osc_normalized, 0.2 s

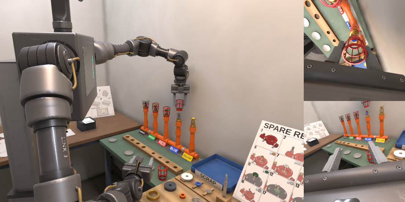R 333 -3 185, 31 95 1, 95 -31 0, 66. L 599 429 311, 0 0 -100, 99 -16 0, 50. Base. Camera 268 -837 668, 12 96 -25, 99 -12 1

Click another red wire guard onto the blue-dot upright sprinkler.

[0.000, 0.000, 0.000, 0.000, 0.000, 0.000, -0.21, -0.003, -0.004, -0.070, 0.000, 0.000, 0.000, 0.27, 0.000, 0.000, 0.000]
